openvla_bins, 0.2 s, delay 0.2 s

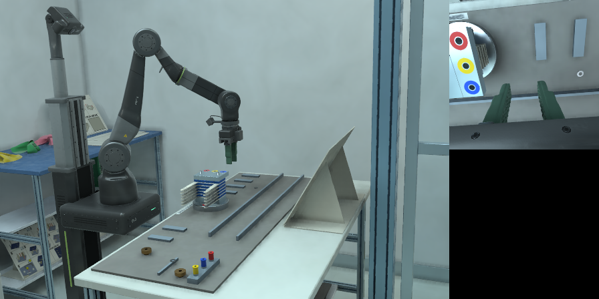R 26 39 1863, 4 98 20, 42 -20 89, 35. Base. Camera 585, -4 -98 -21

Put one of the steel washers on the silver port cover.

149 143 154 129 128 128 52 128 128 128
